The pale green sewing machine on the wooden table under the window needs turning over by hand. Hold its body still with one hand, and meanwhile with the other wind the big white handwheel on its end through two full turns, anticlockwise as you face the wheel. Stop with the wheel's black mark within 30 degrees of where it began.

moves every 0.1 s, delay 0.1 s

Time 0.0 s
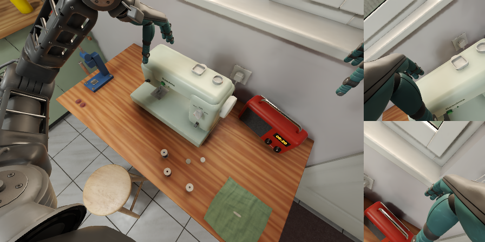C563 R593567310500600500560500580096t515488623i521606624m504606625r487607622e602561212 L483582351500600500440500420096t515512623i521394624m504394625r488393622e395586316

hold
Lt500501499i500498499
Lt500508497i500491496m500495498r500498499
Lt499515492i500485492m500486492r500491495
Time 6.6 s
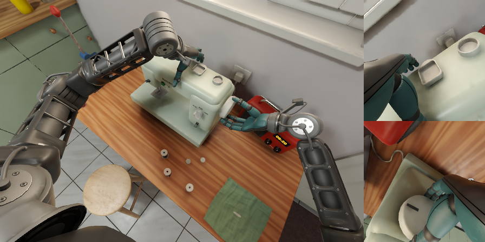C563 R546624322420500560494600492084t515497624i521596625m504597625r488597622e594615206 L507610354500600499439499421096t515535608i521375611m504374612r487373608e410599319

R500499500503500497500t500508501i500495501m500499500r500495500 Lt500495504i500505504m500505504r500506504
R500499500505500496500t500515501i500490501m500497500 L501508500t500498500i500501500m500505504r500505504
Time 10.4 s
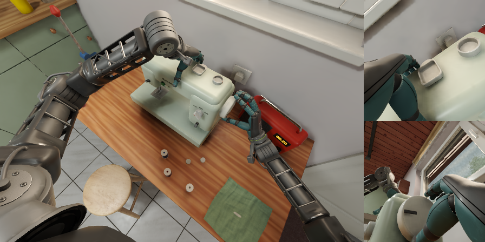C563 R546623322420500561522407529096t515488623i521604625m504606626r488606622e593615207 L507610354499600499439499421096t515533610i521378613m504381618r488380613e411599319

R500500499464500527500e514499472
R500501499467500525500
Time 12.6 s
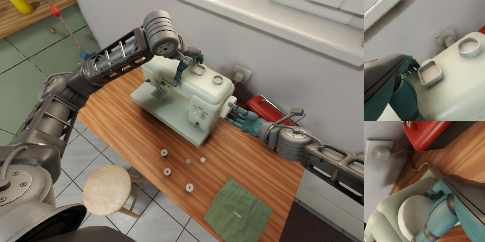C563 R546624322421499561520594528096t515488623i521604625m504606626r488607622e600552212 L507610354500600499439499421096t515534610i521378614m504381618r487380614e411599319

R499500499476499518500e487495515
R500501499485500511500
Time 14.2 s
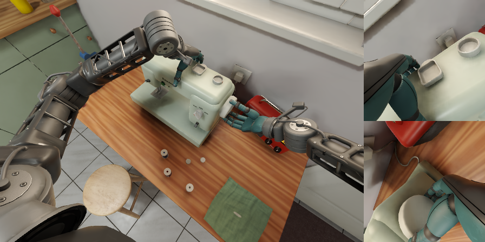C563 R546623322420500560515597520080t516500625i521595626m504595625r488591622e600553212 L507610354500600499439499421096t516533610i521378613m504381618r487380614e411599320

R501501500531501476500r500499500
R501501500533501474500
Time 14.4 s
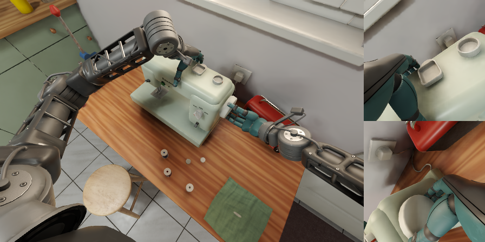C563 R546623322420500560530587540080t516500625i521596626m503595625r488591622e604559208 L507610354500600499439499421096t516533611i521378613m504381618r487380614e411599320

R501500500536501472500
R501500499536501473500
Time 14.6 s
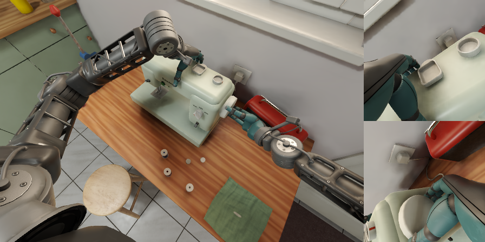C563 R546623322420500560544568558080t516500625i521595626m503594625r488590622e607569205 L507610354500600499439499421096t516532611i521378613m504381618r487380614e411599320

R501500499535501474500
R502500500533501475500t498519501m501493500e493557486
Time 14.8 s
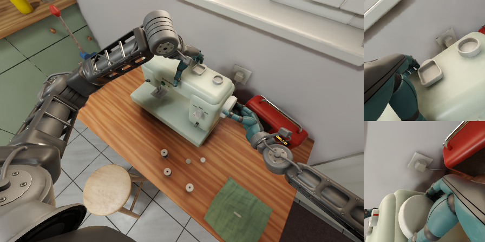C563 R545623322420500560555541573080t516500625i521595626m503594625r488590622e608583200 L507610354500600499439499421096t516532611i521378613m504381618r487380614e411599320

R502500500531501476500 Lt498496502i501504502
R502500500530501477500
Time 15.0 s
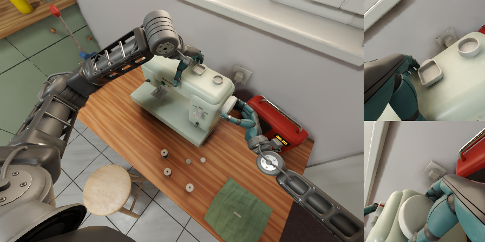C563 R546623322420500560560513579080t516500625i521595626m503594625r488590622e607595197 L507610354500600499439499421096t516532611i521378613m504381618r487380614e411599320

R502501500530501477500
R502501500530500477500
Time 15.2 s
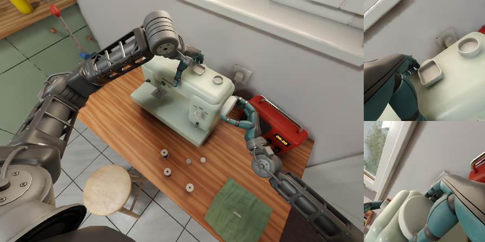C563 R546623322421500561560486579080t515499625i521594626m503594626r488590622e605602196 L507610354500600499439499421096t516533610i521378613m504381618r487380614e411599320

R502500500530500477500
R502500500531500477500
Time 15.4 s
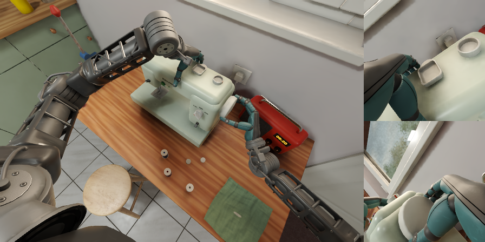C563 R546623322420500561555460573080t515499625i521594626m503593626r488590622e603605199 L507610354499600499439499421096t515533610i521378614m504381618r487380614e411599320

R502501500533501475500
R502501500535501473500e484504528
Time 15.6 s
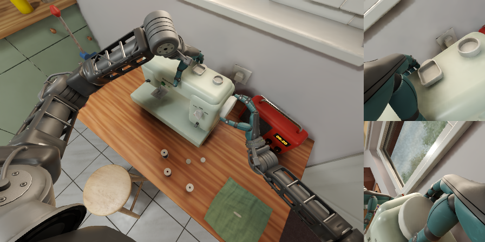C563 R546623322420500560549442565080t515499625i521594626m503593626r488590622e601606202 L507610354499600499439499420096t515533610i521378614m504381618r487380614e411599320

R502500500536501473500
R502500500533500475500 Lt499494504i500503502m501502501
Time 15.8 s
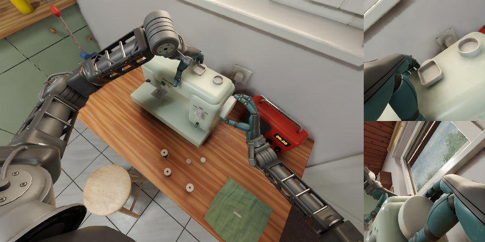C563 R545623322421500561533416543079t515499625i521594626m503593626r488590622e598607207 L507610354499600499439499420096t515533610i521378614m504381618r487380614e411599320

R502500500527500480500
R502500500516500488500
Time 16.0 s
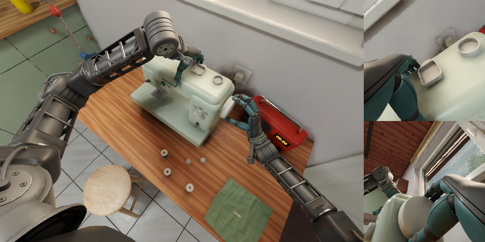C563 R545623322420500561516403521079t515499625i521594626m503593626r488590622e594608213 L507610354499600499439499420096t515533610i521378613m504381618r488380614e411599319

R502500500507500495500
Lt498499500i500506503m500504501
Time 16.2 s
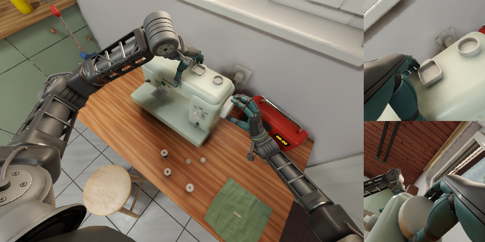C563 R545624322420500560506400508079t515499625i521594626m504594626r488590622e592608216 L507610354499600499439499421096t516529613i521377613m504381618r488380614e411599319

R502500501
hold
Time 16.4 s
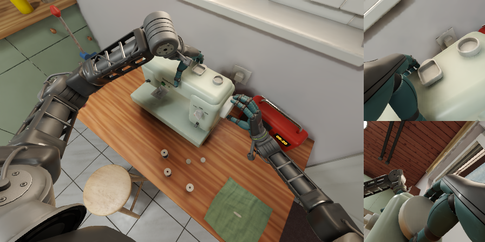C563 R545624322420500560505400506079t514499625i522594626m504594626r488590622e592608216 L507610354500600499439499421096t516529613i521377613m504381618r488380614e411599319

Rt500515501i499491501m501495500 Lt498500499r500503501
R502500501499501501500t500506501i500497501m500498500
R502500501498501501500t500499500i500501500m500501500r500501500
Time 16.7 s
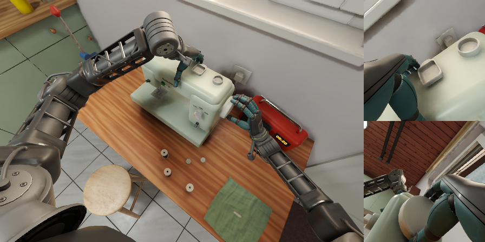C563 R545624322420500560504400506080t514499625i522594626m504594626r488590622e592608216 L507610354500600499439499420096t516531612i521378613m504381618r488380614e411599319

R502500500498500502500t500497500i500503500m500503500r500503500 Li500504502r500501500
R501500500498500502500t499495500i500504500m500505500r500506500
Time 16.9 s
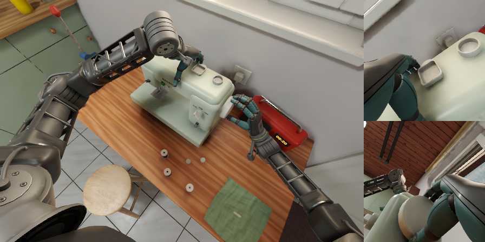C563 R546624322421500561505400506081t515499625i522596626m504595626r488590622e592608216 L507610354499600499439499420096t515534609i521379614m504382618r488381614e411599319

R500500500497500502500t500492498i499507499m500511500r500514500 Lt500495504i500503502m500502501r500499500
R499500500496500503500i499507498r500513500
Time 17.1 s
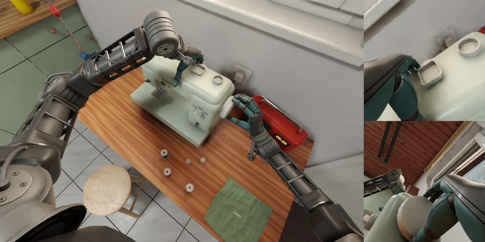C563 R546624322421500561506400508087t514495625i522598626m504597626r488593622e592608216 L507610354499600499439499420096t515534609i521379614m504382618r487381614e411599319

R500500500490500508500t501495499
R500500500483500513500 Lt499497501r500502501
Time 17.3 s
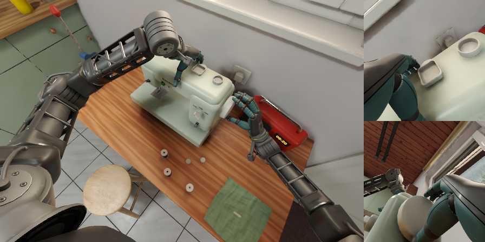C563 R546623322421500561508401510096t514491624i521603625m504605626r488604622e592608215 L507610354499600499439499420096t516532611i521378613m504381618r487380614e411599319

R501500500474500519500e515496481
R501500499468500524500
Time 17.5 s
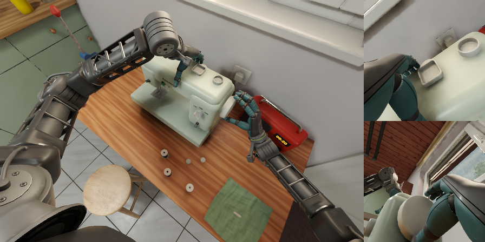C563 R546623322421500561517404521096t515488623i521605624m504606626r488606622e594608212 L507610354500600499439499421096t516532611i521378613m504381618r487380614e411599319

R500501499464500528500
R500501499463500529500
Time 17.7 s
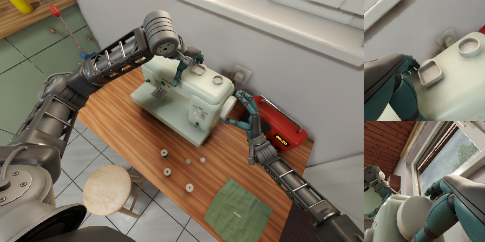C563 R546623322421500561532415542096t515488623i521605624m504606626r488606622e598607208 L507610354500600499439499421096t515535609i521378614m504381618r487381614e411599319

R500500499465499527500t500499500e513494477
R500500499467500525500 Lt500494504m500502500
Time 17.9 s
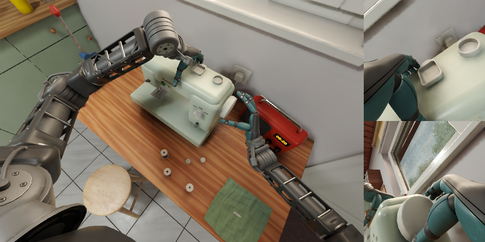C563 R546623323421500561548438562096t515489623i521605624m504606626r488606622e601607202 L507610354500600499439499421096t515535609i521378614m504381618r487381614e411599319

R500500499470500523500
R499501499472500522500e508491489
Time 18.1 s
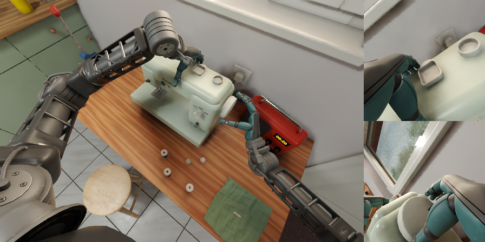C563 R546623323421500561557463574096t515488623i521605624m504606626r488606622e603605198 L508610354500600499439499421096t515535609i521378614m504382618r487381614e411599319

R500500499473500520500
R500500499473499520500
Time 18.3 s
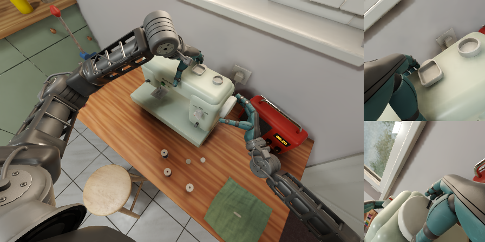C563 R546623322421499561561489579096t515487623i521605624m504606626r488606622e604604195 L507610354500600499439499421096t515534609i521378614m504381618r487381614e411599319

R500501499472499521500
R500500500470500523500
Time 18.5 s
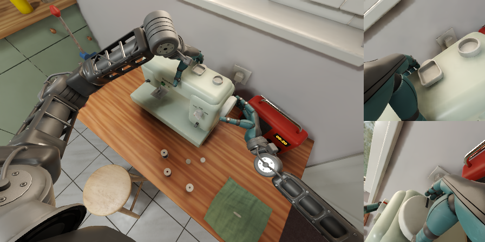C563 R546623322420500560560512579096t515487623i521605624m504606626r488606622e607598196 L507610354500600499439499421096t515534609i521378614m504381618r487381614e411599319

R501500500467500525500
R500501500464500527500 Lt500494504
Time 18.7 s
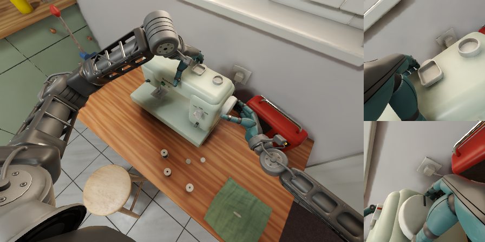C563 R545623322420499560555538574096t515487623i521605624m504606626r488606622e608587199 L507610354500600499439499421096t515534609i521378614m504381618r487381614e411599319

R501501500463500528500
R501500500462500528500
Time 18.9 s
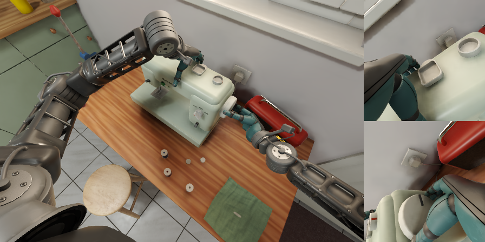C563 R545624322420499560545565561096t515487623i521605624m504606626r488606622e608573203 L507610354500600499439499421096t515534609i521378614m504381618r487381614e411599319

R501499500461500528500
R501498501461500528500
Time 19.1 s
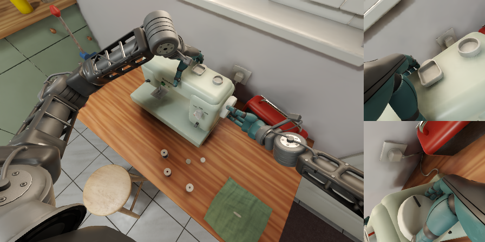C563 R545624322420499560534582547096t515487623i521605624m504606626r488606622e604560208 L507610354500600499439499421096t515533610i521378614m504381618r487381614e411599319

R500499500466500525500
R499500499473500520500e489499515
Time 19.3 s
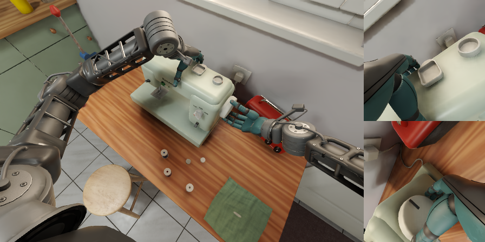C563 R546623322421500561511598515096t515487623i521605624m504606626r488606622e598551214 L507610354500600499439499421096t516533610i521378614m504381618r487381614e411599319

R499500499484499512500
R500501499493499505500
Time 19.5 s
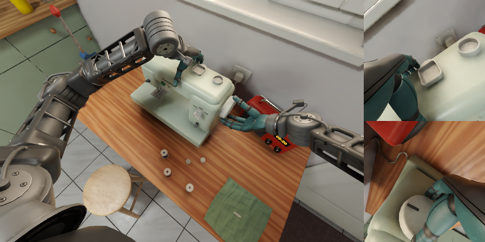C563 R546623322421500561496600495096t515487623i521605624m504606626r488606622e595549217 L507610354500600499439499421096t516533610i521378614m504381618r487381614e411599319

hold
hold
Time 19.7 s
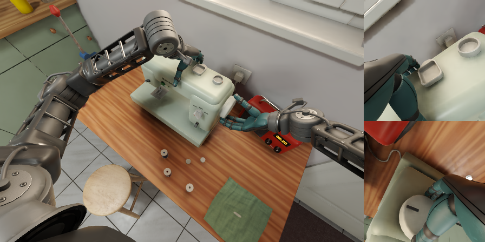C563 R546623322420500561491599488096t515487623i521605624m504606626r488606622e595550218 L507610354500600499439499421096t516533610i521378614m504381618r487381614e411599320

hold
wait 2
R500501499
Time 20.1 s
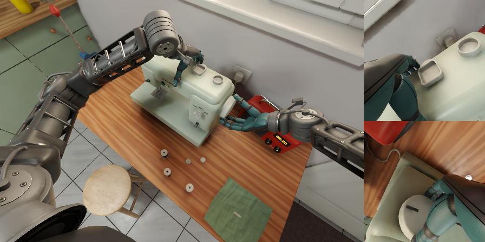C563 R546623322420500561491599488096t515487623i521605624m504606626r488606622e595550218 L507610354500600499439499421096t516533610i521378614m504381618r487381614e411599320

hold
hold
